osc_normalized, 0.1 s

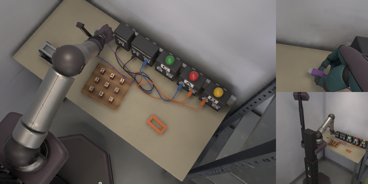R 661 175 62, 9 47 -88, 98 -21 -1, 4, tips 16 34 124, 16 60 125, 7 45 64, -10 42 57, -22 41 52. Camera 183 -386 1461, 24 16 -96, 58 -81 0

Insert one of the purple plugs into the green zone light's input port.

[-0.036, -0.065, 0.069, 0.040, -0.016, -0.081, 1.00, 0.000, 0.000, 0.000, 0.000, -0.006, 0.000, 0.000, 0.000, 0.000, 0.000, 0.000, 0.000, 0.000, 0.000, 0.000]
